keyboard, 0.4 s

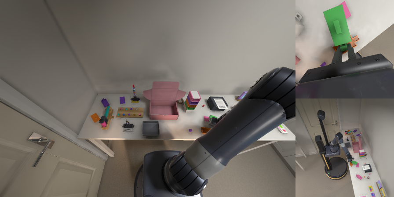R 474 678 315, 12 97 23, 89 0 -45, 19. Base. Head 0 49. Camera 752, 0 75 66, 100 0 0

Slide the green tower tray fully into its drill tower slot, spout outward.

> a53 f3 w10 q13 x19
